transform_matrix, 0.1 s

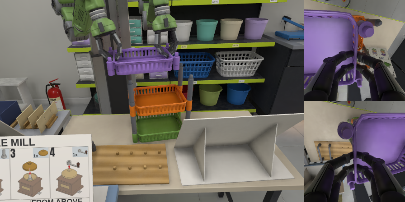R 400 -92 381, 26 18 -95, 23 94 25, 0, tips 18 -5 145, 18 7 146, -18 9 146, -18 -3 145. L 452 123 381, 22 5 -97, 23 97 10, 0, tips 18 4 146, 18 -8 146, -18 -7 146, -18 5 145. Base. Camera 1162 -244 613, -80 33 -50, 39 92 -3
right matrix: -0.939 0.229 0.256 0.400 0.280 0.942 0.185 -0.092 -0.199 0.245 -0.949 0.381; gripper: 0.000; thumb: 0.018 -0.005 0.145; index: 0.018 0.007 0.146; middle: -0.018 0.009 0.146; ring: -0.018 -0.003 0.145
left matrix: -0.946 0.232 0.225 0.452 0.249 0.967 0.047 0.123 -0.207 0.100 -0.973 0.381; gripper: 0.000; thumb: 0.018 0.004 0.146; index: 0.018 -0.008 0.146; middle: -0.018 -0.007 0.146; ring: -0.018 0.005 0.145
base: 0.000 0.000 0.000

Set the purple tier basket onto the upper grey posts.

right matrix: -0.937 0.243 0.251 0.389 0.292 0.938 0.185 -0.087 -0.191 0.246 -0.950 0.371; thumb: 0.019 0.022 0.128; index: 0.019 -0.033 0.114; middle: -0.017 -0.032 0.116; ring: -0.017 0.033 0.119
left matrix: -0.945 0.243 0.220 0.444 0.260 0.964 0.054 0.128 -0.199 0.109 -0.974 0.371; thumb: 0.018 -0.027 0.123; index: 0.018 0.030 0.120; middle: -0.018 0.032 0.118; ring: -0.018 -0.031 0.118
